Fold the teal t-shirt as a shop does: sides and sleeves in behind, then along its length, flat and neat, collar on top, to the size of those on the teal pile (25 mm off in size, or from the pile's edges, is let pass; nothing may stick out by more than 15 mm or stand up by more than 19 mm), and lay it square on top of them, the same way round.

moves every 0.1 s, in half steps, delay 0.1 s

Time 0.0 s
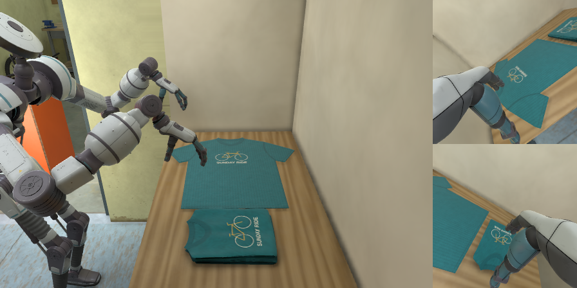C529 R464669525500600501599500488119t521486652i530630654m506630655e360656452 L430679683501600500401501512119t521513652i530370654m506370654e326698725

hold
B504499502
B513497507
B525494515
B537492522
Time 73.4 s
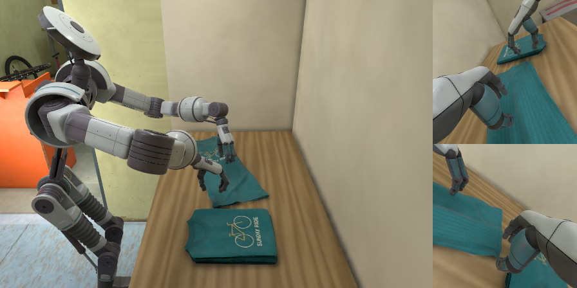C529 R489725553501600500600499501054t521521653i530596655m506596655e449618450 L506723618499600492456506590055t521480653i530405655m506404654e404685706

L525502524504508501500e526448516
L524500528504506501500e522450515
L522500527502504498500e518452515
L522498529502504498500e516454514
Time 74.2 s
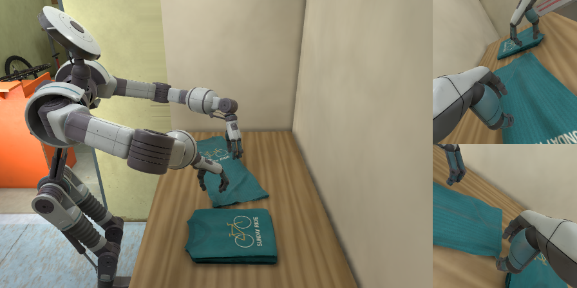C529 R489725553501600500600499501054t521521653i530596655m506596655e449618450 L516723631499600498462502593055t521480653i530405655m506404654e412666711

L514496526502500498500e505472507
L513496524502500498500e503476507
L511496520502500498500e503480505
L508500517e503488505
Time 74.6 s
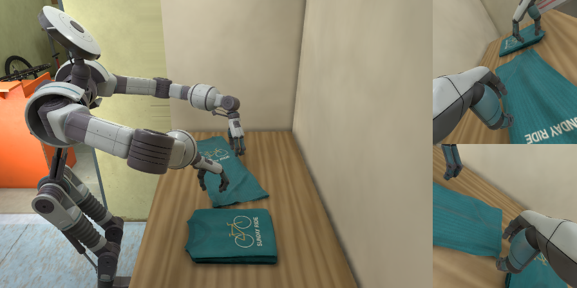C529 R489725553501600500600499501054t521521653i530596655m506596655e449618450 L519722636500600499463501593055t521480653i530405655m506404654e414660713

L506496513e501490504
L503498507
hold
hold
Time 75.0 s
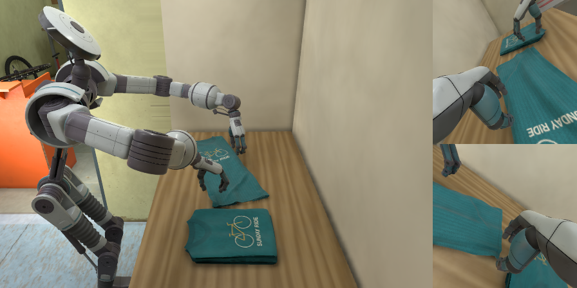C529 R490725553501600500600499501054t521521653i530596655m506596655e449618450 L521722639500600500463500593055t521480653i530405655m506404654e414659713

hold
hold
R494498515500506500500t500499500i500501500m500501500 L500504500i500499500
R487498533500512500500 L500508500t500501500m500499500
R485498546500514500500t500497500i500502500m500502500 L502510500i500498500
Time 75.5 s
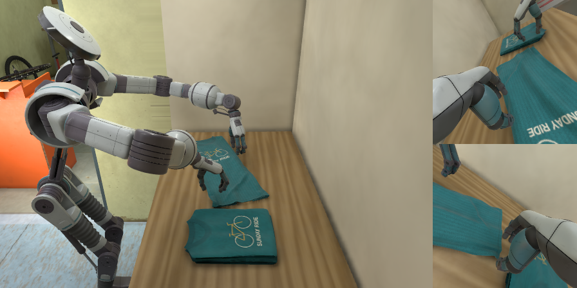C529 R489724555501600500600499498055t521520653i530596655m506596655e452619453 L521722638500600500463500593055t521480653i530405655m506404654e414660713

R485498550500514500500t501499500i500501500m500501500e538504560 L502510502t500501500
R482498554498516500500t501496500i500503500m500503500 L502510502t500502500m500499500
R480498558498518500500t500499500i500501500m500501500 L502512502i500499500m500499500
R479498562500520500500t500496500i500504500m500504500 L502514500t500502500i500498500m500498500
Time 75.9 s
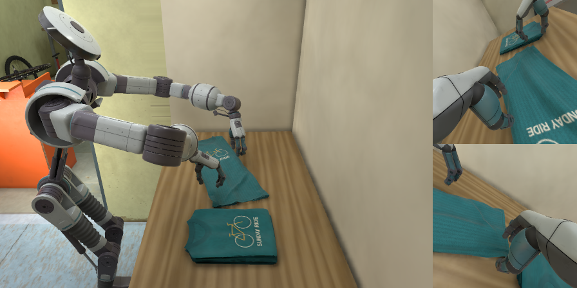C529 R485724566501600500599499486060t522518653i530598655m506598655e461621467 L521725639500600500463500593058t521481653i530403655m506403654e414661712

R481498564500522500500t500499500i500501500m500501500 L502514500
R482498568500522500500t500496500i500504500m500504500 L502514500t500502500i500497500m500497500
R482500570500522502500t500499500i500501500m500501500e531518593 L502516502i500499500m500499500
R486500569500524500500t500496500i500504500m500504500e527518595 L502516502t500503500i500498500m500497500
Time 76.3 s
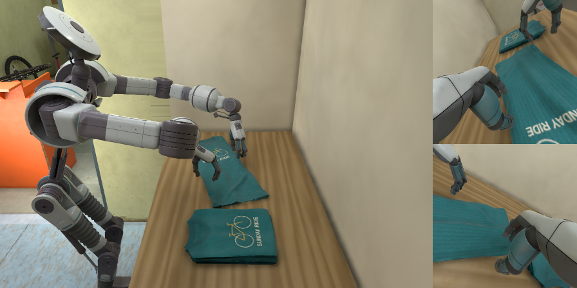C529 R481724581501600500595500469065t521515653i530601655m505601655e468625486 L521728639500600500463500593062t521483653i530401655m506401654e414662711

R488500569500526500500t500499500i500501500m500501500 L502516500t500502500m500499500
R488504567500524500500t500496500i500504500m500504500 L500518500t500503500i499497500m500497500
R493504566500524500500t500495500i500504500m500504500 L502516500t501501500i499499500m500499500
R493510564498526500500e511518591 L504514501t501503500i500497500m500497500
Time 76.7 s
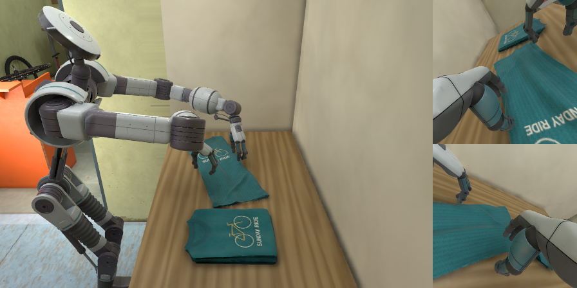C529 R478724596500600500588500452071t521512653i530604655m505604655e472631505 L522732639500600500462500593066t521485653i530399655m506398654e414664710

R493518562498526500500e508500598 L502516500t500501500i500499500m500499500
R496526560500524500500e503504589 L502516500t500503500i500497500m500497500
R496530554500522500500 L502514500t500501500i500499500m500499500
R497534548500522500500 L500514500t500503500i500497500m500497500
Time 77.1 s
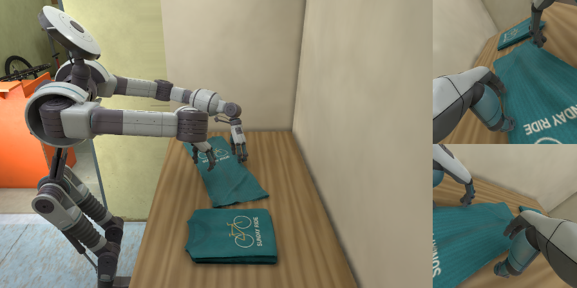C529 R477728609500600500577500436077t521509653i530607655m505607655e473634524 L522735639500600500463500593071t521488653i530396655m506396654e415665709

R500532544500520500500 L502512500t500501500i500499500m500499500
R500532540500518500500 L502510500t500503500i500498500m500498500
R501530536500516498500 L502512500t500501500
R500526530500514498500 L502510502t500502500i500498500m500498500
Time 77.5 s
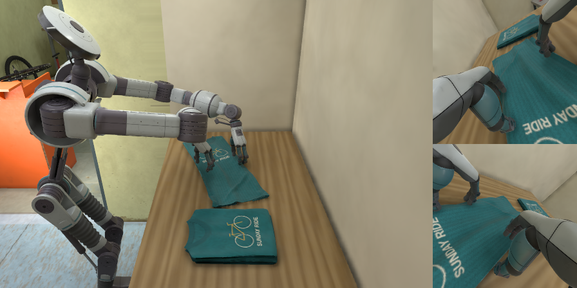C529 R476735618500600500566500425078t521509653i530607655m505607655e471642536 L523738639500600500463500593075t521490653i530395655m506394654e415667708

R501522524502512500500 L500506500
R502514514 L500504500
R501504504500502500500
hold
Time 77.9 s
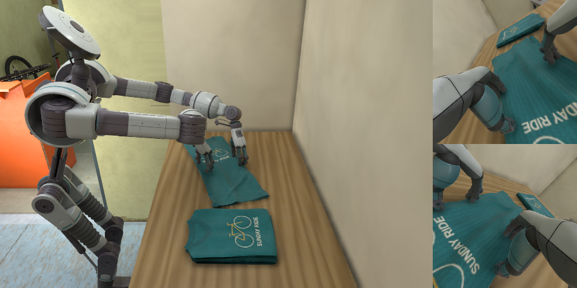C529 R477739623500600500561500420078t521509653i530607655m505607655e470645540 L523739639500600500463500593077t521491653i530393655m506393654e415667708

hold
hold
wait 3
R500504502 L500502498
R500508502 L500506498
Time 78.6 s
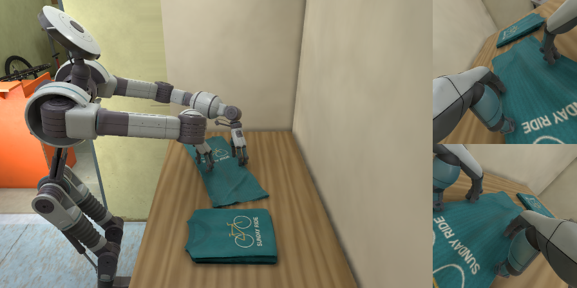C529 R477739623500600500560500420078t521509653i530607655m505607655e470645540 L523739639500600500463500593077t521491653i530393655m506393654e415667708

R502510502 L500508498
R502512502 L500510498
R502514502 L500512498
R502514502 L500512498
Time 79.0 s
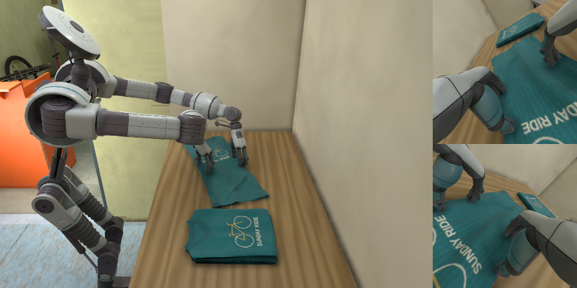C529 R477742623500600500560500420078t521509653i530607655m505607655e470647541 L523741639500600500462500593077t521491653i530393655m506393654e415668707

R502512502 L500510498
R502512502 L500512498e504498501
R502512502 L500512498e504498501
R500508502 L500508498t500501500i500499500e500502498
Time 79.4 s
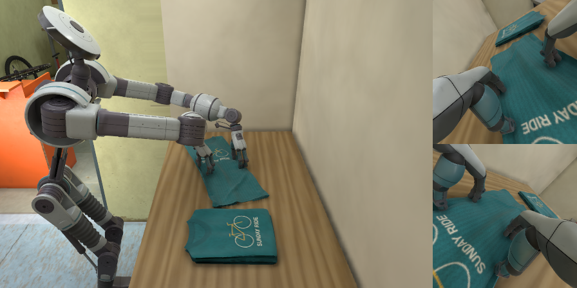C529 R477745624500600500560500420078t521509653i530607655m505607655e469648542 L523743639500600500462500593077t521491653i530394655m506393654e416668707

R500504502
hold
Rm501500500 Lt501500500
Li501498500
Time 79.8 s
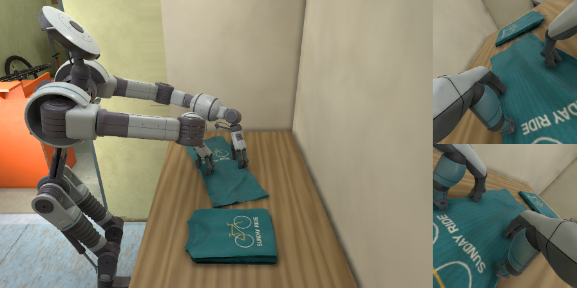C529 R477745624500600499560499420078t521508653i530607655m506607654e469648542 L523743638500600499462501593078t521492653i530394655m506393654e415668707

Rt500502500i500498500m500498500 Lt501498500i501501500m500502500
R502506502t500504500m500499500 Lt501495500i500502500m500501500
Rt500512500i500493500m500496500 Lt501488500i500507500m500504500
Rt501522498i500486499m500493499 L502506500502500500500t501477498i500514499m500507499
R500506500t502532495i500478498m500488498 Lt502469496i500521498m500511499
Rt502529495i499478498m500487499 Lt502472495i500521497m500512498
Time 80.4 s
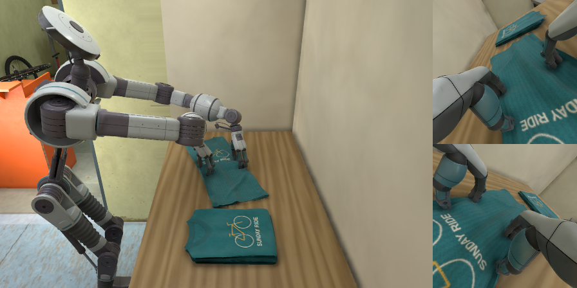C529 R477745624501600499560499420057t522523653i530599654m506602654e469649542 L523743638500600500462500593057t522477653i530402654m506399654e416669707

Rt501518496i500483498m500488499 Lt501483497i500515498m500511499
Rt500504500i500491499m500491500 Lt500496500i500508500m500509500
Rt499497502i500496500 Lt499503502i500502501m500505501
Rt499492503i500502501m500499501 L500502502t499507502i500498501m500501501
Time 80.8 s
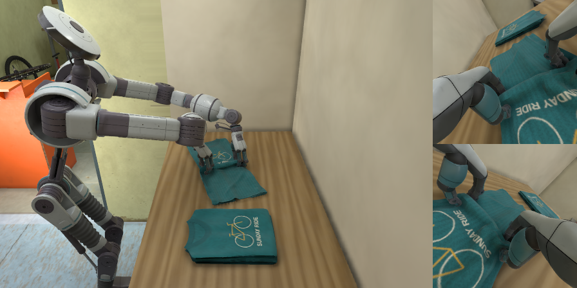C529 R478745624501600499560499420020t523544649i530582652m506588652e469649542 L523744638500600500462500593022t523458650i529418653m506412653e416669707

Rt499486503i500507502m500504502 Lt499513502i500493501m500497501
Rt499482503i500511502m500506502 Lt499517502i500489501m500495501
Rt499485502i500511502 Lt499515502i500489502m500495501
Rt499488501i500511501m500505501 Lt499512502i501490502
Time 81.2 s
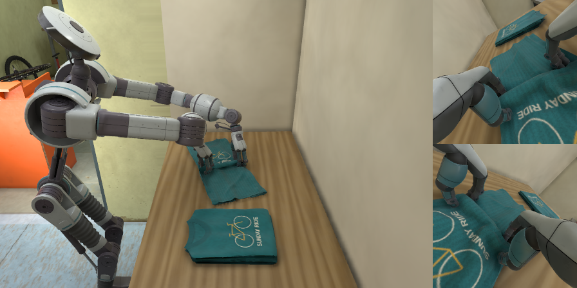C529 R477745624501600500560499420039t522529653i530587654m506590654e469648542 L523743638500600500462500593040t522471652i529413653m506409654e416668707

Rt499492501i500509501m500504501 Lt500508501i501492501
Rt500494500 Lt500506501
Rt500502500i500501500m500499500 Lt500498500i500500501m500502500
Rt501507499i500499500m500499500 Lt500494500i500502500m500501500
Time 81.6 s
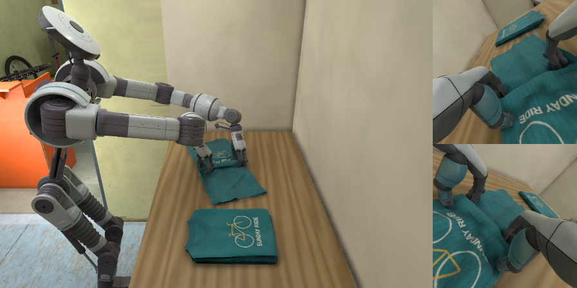C529 R477745624501600500560499420053t521520653i529593655m506594654e469648542 L523743638500600500462500593053t521480654i530406654m506407655e416668707

Rt501516498i500493499m500496499 Lt501485498i500508499m500504499
Rt502524496i500487498m500493499 Lt502476495i500513497m500506498
Rt502528493i500482496m500491498 Lt502472493i499518496m500509497
Rt502524493i500483496m500490498 Lt502477493i499516496m500509498
